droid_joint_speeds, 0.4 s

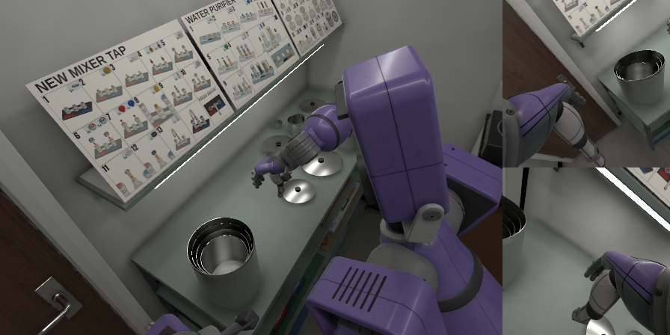R joints 135 40 -93 125 -117 83 -96, 498 -69 175, 4 0 -100, 100 5 4, 67, tips 15 6 124, 21 88 126, 4 88 125, -13 89 121. L joints 6 75 84 126 97 -111 23, 304 408 301, 0 0 -100, -100 0 0, 96, tips 15 12 123, 21 -106 124, 4 -106 125, -13 -107 122. Torso joints 362. Base. Camera 65 436 847, 53 -54 -65, -78 -62 -11

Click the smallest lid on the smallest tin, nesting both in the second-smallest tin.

[-0.21, 0.44, -0.17, 0.09, -0.34, 0.09, 0.26, 0.30, 0.000, 0.000, 0.000, 0.000, 0.000, 0.000, 0.000, 0.000, 0.000, 0.000, 0.000, 0.000, 0.00, 0.00, 0.00, 0.00, 0.00, 0.00, 0.00, 0.00, 0.000, 0.000, 0.000, 0.000, 0.000, 0.000, 0.000, 0.000, 0.000, 0.000, 0.000, 0.000, 0.000, 0.000, 0.000, 0.000]
